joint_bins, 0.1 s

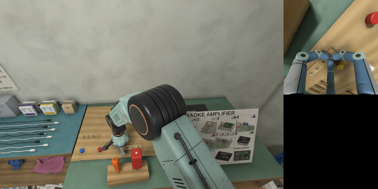R joints -34 50 89 -5 37 21, 448 316 24, -1 0 -100, 96 29 -1, 9, tips 0 -14 133, 11 7 133, -10 5 131. Torso joints 301. Base. Camera 55 209 762, 75 -1 -66, -2 -100 0

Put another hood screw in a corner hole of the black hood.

128 128 128 128 128 128 18 128 128 128 128 128 128 127 129 129 128 128 128 128
